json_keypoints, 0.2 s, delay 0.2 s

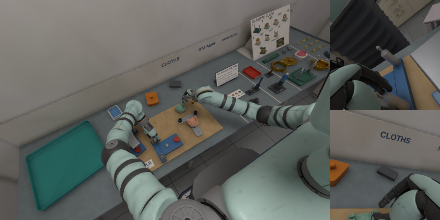R 550 -115 105, 25 40 -88, 86 -52 0, 5, tips 13 27 104, 13 52 105, 6 37 62. L 443 156 73, 0 0 -100, 92 39 0, 25, tips 12 -20 104, 20 -58 105, 5 -58 105. Base. Camera 63 234 827, 54 -25 -80, -50 -86 -8
{"right": {"points": [520.7, -163.3, 211.0, 539.5, -108.4, 105.2, 560.9, -121.3, 105.2], "thumb": [12.8, 26.9, 104.1], "index": [13.1, 51.8, 105.4], "middle": [5.6, 37.1, 62.0]}, "left": {"points": [443.2, 155.9, 193.0, 464.0, 165.1, 73.0, 422.4, 147.5, 73.0], "thumb": [12.2, -20.4, 104.4], "index": [19.8, -58.3, 105.4], "middle": [5.5, -57.9, 105.3]}, "base": [0.0, 0.0, 0.000]}

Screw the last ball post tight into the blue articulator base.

{"right": {"points": [520.4, -162.7, 211.2, 539.3, -108.0, 105.4, 560.5, -120.9, 105.4], "thumb": [12.4, 27.0, 104.1], "index": [13.2, 52.3, 105.6]}, "left": {"points": [443.6, 157.3, 193.7, 449.5, 179.0, 73.7, 435.8, 136.1, 73.7], "thumb": [12.6, -21.0, 104.3], "index": [19.8, -58.3, 105.5], "middle": [5.5, -57.8, 105.3]}, "base": [0.2, 0.1, 0.000]}
